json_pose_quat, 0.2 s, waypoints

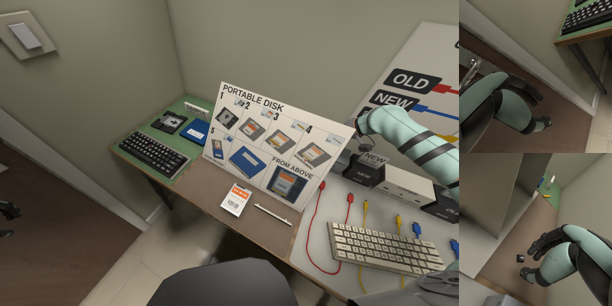R 486 -422 87, -1 0 -100, 75 66 -1, 21, tips 13 23 104, 20 56 105, 5 57 105. L 332 458 141, 0 1 -100, -96 -30 0, 26, tips 12 -20 104, 20 -58 105, 6 -59 105. Base. Head -9 43. Camera 146 -14 547, 61 -12 -78, -16 -99 2
{"right": {"position": [0.486, -0.422, 0.087], "rotation": [0.005, -0.413, -0.911, 0.003], "gripper": 0.021, "thumb": [0.013, 0.023, 0.104], "index": [0.020, 0.056, 0.105], "middle": [0.005, 0.057, 0.105]}, "left": {"position": [0.332, 0.458, 0.141], "rotation": [0.003, -0.805, 0.593, 0.001], "gripper": 0.026, "thumb": [0.012, -0.020, 0.104], "index": [0.020, -0.058, 0.105], "middle": [0.006, -0.059, 0.105]}, "base": [0.000, 0.000, 0.000], "head": [-0.163, 0.754]}

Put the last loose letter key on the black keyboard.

{"right": {"position": [0.520, -0.410, 0.067], "rotation": [0.002, -0.345, -0.939, 0.002], "gripper": 0.025, "thumb": [0.013, 0.020, 0.105], "index": [0.020, 0.058, 0.106], "middle": [0.005, 0.058, 0.105]}, "left": {"index": [0.020, -0.058, 0.106]}, "base": [0.000, 0.000, 0.001], "head": [-0.160, 0.754]}
